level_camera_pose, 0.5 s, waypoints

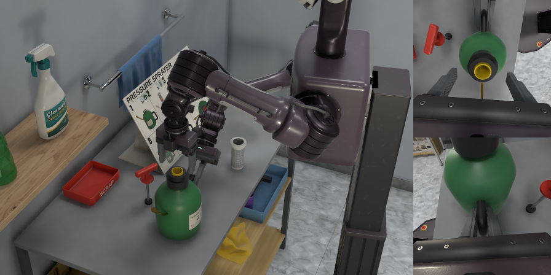R -38 1330 1558, -32 66 -68, -91 0 42, 16. L -78 1192 1475, -1 100 1, 87 1 -49, 88. Base. Camera 2220, 0 60 80, 100 -1 0
R491833640468566432409500542016 L480798619499600501587501451088 B500500500

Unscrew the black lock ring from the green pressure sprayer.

R491833640469566432409500542000 L481812619500600500585500448088
